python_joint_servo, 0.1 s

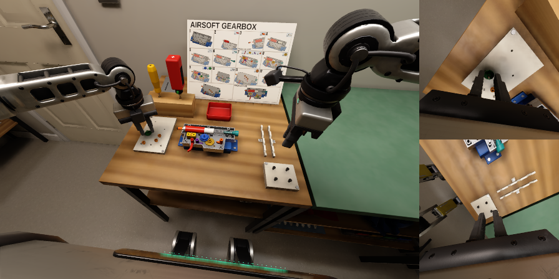R joints 98 48 -91 122 -83 91 -1, 360 -160 151, 0 0 -100, 96 -27 0, 18. L joints 77 56 -88 101 -98 83 -105, 444 268 39, 0 0 -100, 49 -87 0, 22. Torso joints 371. Base. Head 6 52. Camera 115 8 437, 61 6 -79, 11 -99 0
right.servo_j([1.707, 0.842, -1.596, 2.135, -1.456, 1.589, -0.009])
right.gripper.move(0.018)
left.servo_j([1.348, 0.977, -1.533, 1.760, -1.718, 1.447, -1.838])
left.gripper.move(0.022)
torso.move(0.371)
base.move(0.000, 0.000, 0.000)
head.move(0.105, 0.907)

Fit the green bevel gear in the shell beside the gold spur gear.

left.servo_j([1.350, 0.972, -1.536, 1.760, -1.723, 1.454, -1.833])
left.gripper.move(0.000)
